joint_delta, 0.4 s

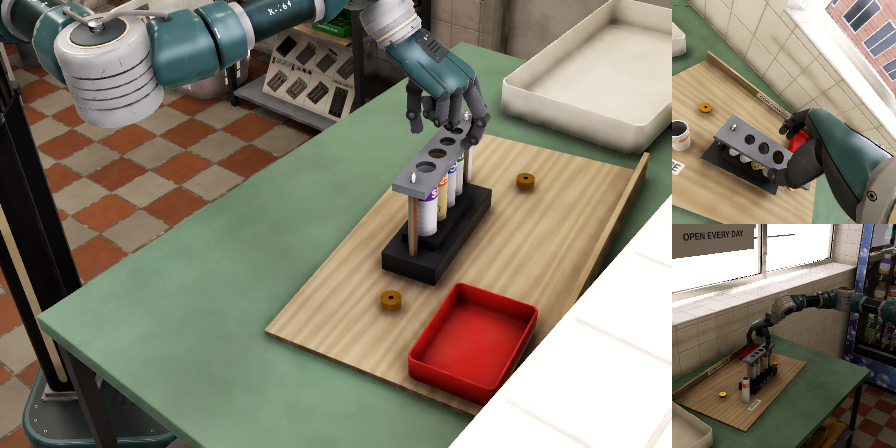R joints 86 54 -82 89 54 -79 66, 648 -314 190, -1 -1 -100, 86 -51 -1, 57, tips 15 11 125, 24 83 126, 7 83 125, -10 40 66, -21 39 59. Torso joints 695. Base. Camera 530 -1220 748, -3 79 -61, 100 -1 -5

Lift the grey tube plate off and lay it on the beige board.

R473499495500482523515484t500508500i500492500m500491500r500500499l501500500 B500500500
